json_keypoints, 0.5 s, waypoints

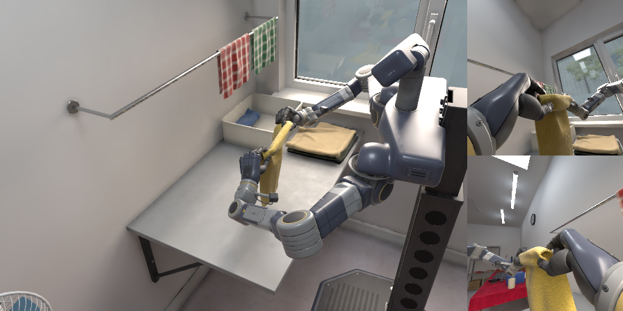R 429 -81 1090, -10 98 -18, 52 20 83, 1, tips 17 36 124, 16 60 125, 7 45 63, -10 43 56, -22 42 51. L 431 112 1089, -8 -98 -19, -33 21 -92, 1, tips 18 -36 124, 16 -59 125, 7 -45 62, -10 -43 56, -22 -42 51. Base. Camera 30 1098 1808, 39 -73 -56, -90 -43 -7
{"right": {"points": [440.7, -198.6, 1111.1, 423.8, -83.2, 1081.2, 434.6, -79.0, 1098.5], "thumb": [17.3, 36.3, 123.6], "index": [15.7, 59.6, 124.7], "middle": [6.8, 44.6, 62.7], "ring": [-10.2, 43.3, 55.8], "little": [-21.9, 42.0, 51.1]}, "left": {"points": [440.6, 229.8, 1111.9, 427.3, 114.6, 1079.4, 434.2, 110.3, 1098.6], "thumb": [18.5, -36.3, 123.6], "index": [16.3, -59.1, 124.6], "middle": [6.9, -45.2, 62.4], "ring": [-10.0, -43.2, 55.9], "little": [-21.8, -41.5, 51.0]}, "base": [0.0, 0.0, 0.000]}

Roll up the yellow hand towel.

{"right": {"points": [428.3, -198.8, 1106.0, 425.9, -83.6, 1071.1, 428.4, -79.3, 1091.0], "thumb": [16.0, 44.1, 120.3], "index": [17.0, 50.6, 121.7], "middle": [6.8, 44.1, 63.2], "ring": [-10.3, 43.6, 55.6], "little": [-21.3, 41.1, 51.7]}, "left": {"points": [430.6, 230.0, 1105.0, 430.7, 114.7, 1070.4, 429.3, 110.6, 1089.9], "thumb": [15.8, -43.4, 121.1], "index": [17.7, -50.4, 121.7], "middle": [6.8, -44.5, 63.1], "ring": [-10.1, -43.4, 55.7], "little": [-21.4, -41.5, 51.0]}, "base": [-0.2, -0.1, 0.000]}
